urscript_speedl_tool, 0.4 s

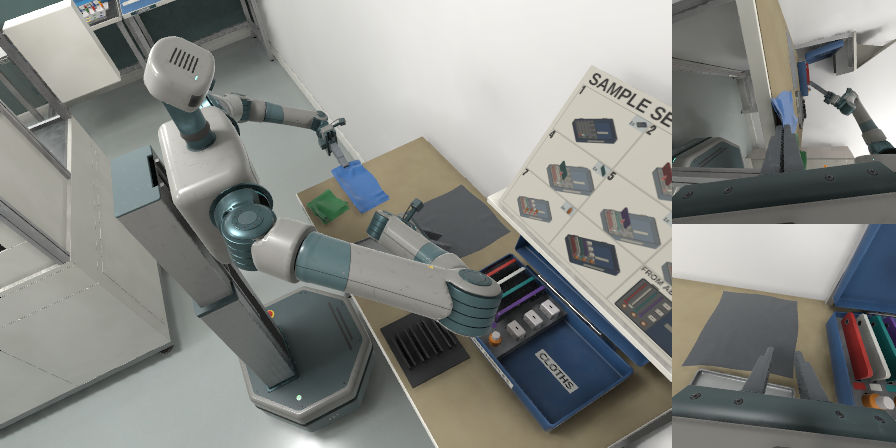R 133 995 700, 61 74 28, 41 0 -91, 38. L -157 1064 1155, 40 20 -89, 8 -98 -19, 2. Base. Camera 1078, -14 77 63, 98 18 0

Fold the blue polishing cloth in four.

speedl(in_tool([0.000, 0.000, 0.000, 0.00, 0.00, 0.00]), a=5) # right
rq_move(180) # right
speedl(in_tool([0.002, 0.023, 0.001, 0.44, 0.02, 0.00]), a=5) # left
rq_move(255) # left
set_base([0.000, 0.000, 0.000])
